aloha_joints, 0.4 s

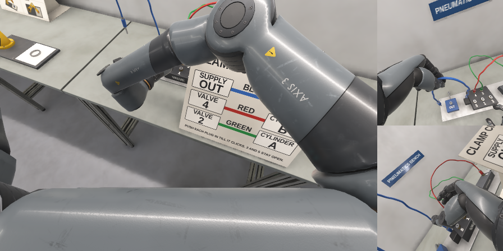R joints 106 -2 -109 69 -143 105 30, 615 104 209, 99 16 -4, 16 -98 5, 43, tips 17 17 123, 26 76 124, 6 76 125, -13 40 67. L joints 85 51 -43 60 88 -77 18, 744 207 402, -6 -33 -94, -97 24 -3, 0, tips 16 -43 124, 24 -51 125, 6 -46 124, -14 -43 57. Torso joints 683. Base. Head 0 62. Camera 115 0 559, 47 0 -88, 0 -100 0
[1.481, 0.896, -0.746, 1.048, 1.534, -1.345, 0.317, 0.00, 0.016, -0.043, 0.124, 0.024, -0.051, 0.125, 0.006, -0.046, 0.124, -0.014, -0.043, 0.057, 1.858, -0.030, -1.899, 1.196, -2.498, 1.832, 0.526, 0.45, 0.017, 0.017, 0.123, 0.026, 0.076, 0.124, 0.006, 0.076, 0.125, -0.013, 0.040, 0.067, 0.683, 0.000, 0.000, 0.000, 0.000, 1.081]

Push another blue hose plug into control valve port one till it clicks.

[1.481, 0.896, -0.746, 1.048, 1.535, -1.345, 0.317, 0.00, 0.022, -0.073, 0.109, 0.022, -0.033, 0.117, 0.006, -0.033, 0.116, -0.013, -0.042, 0.057, 1.858, -0.030, -1.899, 1.196, -2.498, 1.833, 0.526, 0.45, 0.017, 0.017, 0.123, 0.026, 0.076, 0.124, 0.006, 0.077, 0.125, -0.013, 0.040, 0.067, 0.683, 0.000, 0.000, 0.000, 0.000, 1.080]
